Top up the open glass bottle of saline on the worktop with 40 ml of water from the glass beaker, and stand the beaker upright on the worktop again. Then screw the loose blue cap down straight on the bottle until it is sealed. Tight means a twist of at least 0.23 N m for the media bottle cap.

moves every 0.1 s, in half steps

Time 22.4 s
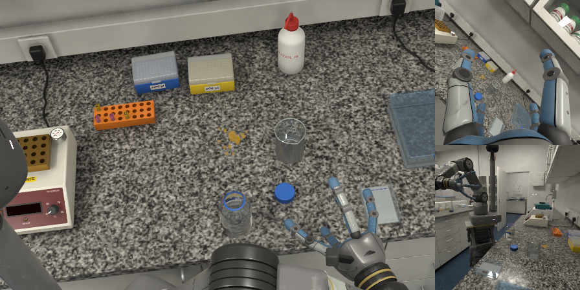C556 R530728369461507592592507539126t500427623i572500623m500572623r428500623e496688321

R500498498
Ri502500499r498500499
Ri509500496r491500496
Ri512500494r488500494
Ri520500488r480500488
hold
Ri512500491r488500491
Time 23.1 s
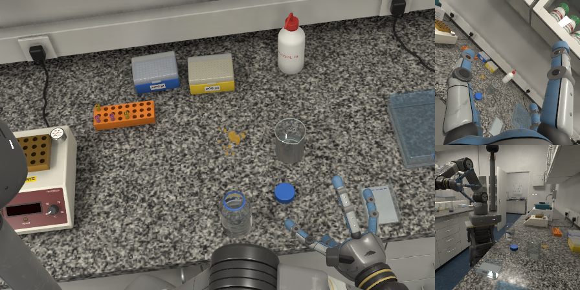C556 R530728369461507592592507539126t500427623i588500615m500572623r412500615e496688321

hold
hold
R498498500500500498500t500501500i502500498m500499500r498500498
R499500504496494488500t500512500m500488500
R497504509492488477500
R495508517488478465500t500511499m500489499
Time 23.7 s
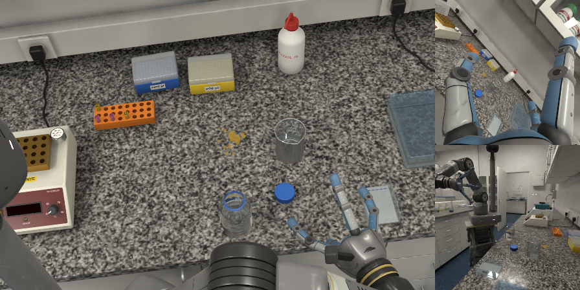C556 R530729370458513590590500543113t500437624i594500610m500563624r406500610e495688322

R494512527487470456500t500507499m500490499
R492518538485460446500t500506500m500496500
R489524546484452438500t500505500m500496500
R489528555485444434500t500502501i501500499m500488500r499500499
R487528559487438433500t500499500i502500498m500498500r498500498
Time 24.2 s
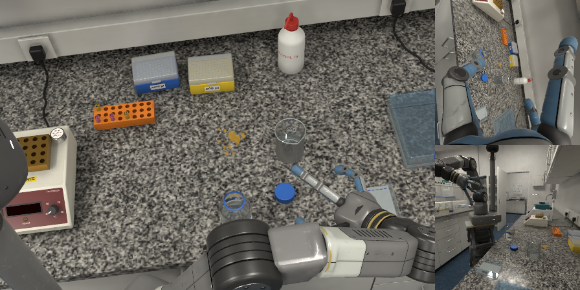C556 R527736381443550565557468575095t500445623i594500611m500553623r406500611e496688331

R485528559489432433500t500501500
R485530559492430436500i503500497r497500497
R485530557495430442500
R485530557495428446500
R483532557496426448500
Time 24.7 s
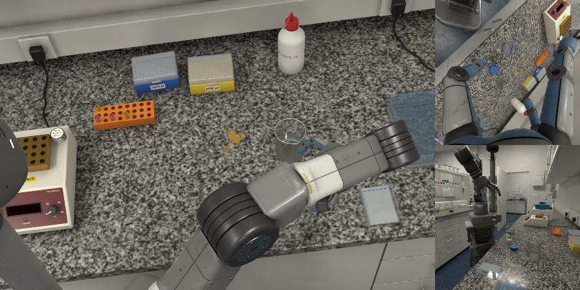C556 R524744395451583528486461591094t500446623i593500611m500553623r407500611e494691345

R483532559494426450500
R483530557495424454500
R483532557493422457500
R483532557491422459500
R483532557490422461500
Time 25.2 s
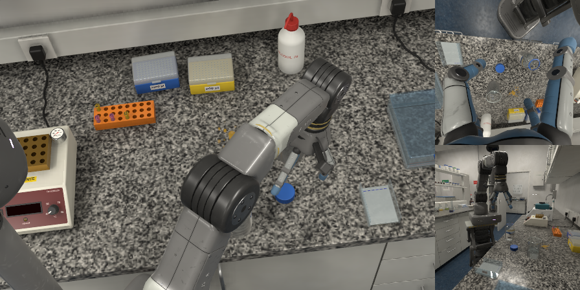C556 R520755412487599496413491549094t500446623i593500611m500553623r407500611e487694360

R483534555488422463500
R483534555484422466500
R483532555482422466500
R483534555481422469500
R482534554479422469500
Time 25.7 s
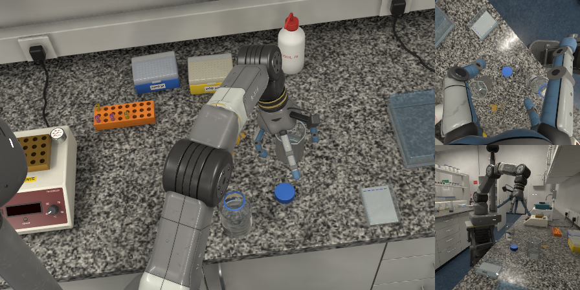C556 R516765428527595486405523477094t500446623i593500611m500553623r407500611e478701372

R482534554477422469500
R484534553473424470500
R484534553471426470500
R484536553471428468500
R484534553469428469500
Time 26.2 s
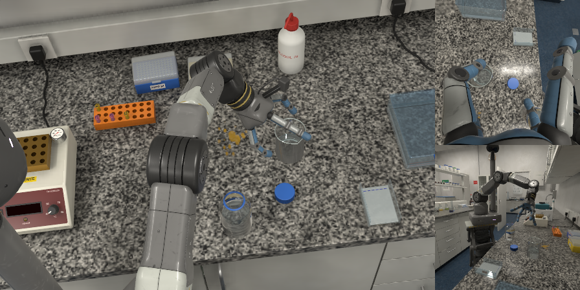C556 R513774442557581492447530421094t500446623i593500611m500553623r407500611e469710382

R486532549467432471500
R487530545469440473500
R490524536474450476500
R490518528476458479500
R495512517481468485500
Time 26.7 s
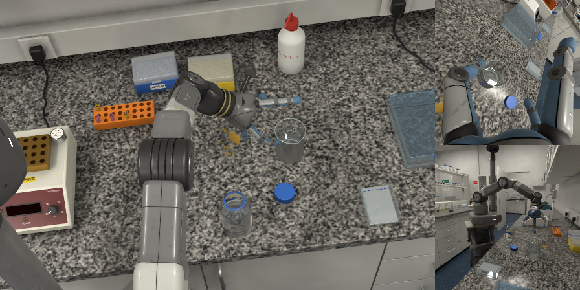C556 R509782456577563511508508401094t500446623i593500611m500553623r407500611e463718387

R497508509486476490500
R498502502493488495500
R500498498498496498500
hold
hold
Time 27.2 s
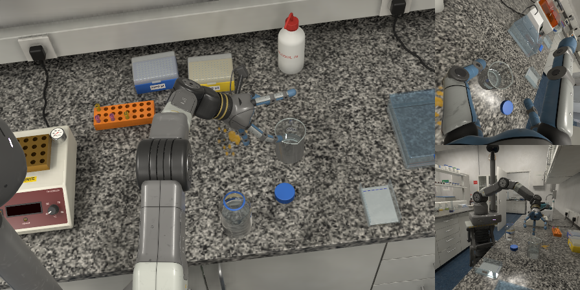C556 R509783457579560515519500402094t500446623i593500611m500553623r407500611e462719387

hold
hold
R501494496
R501492494
hold
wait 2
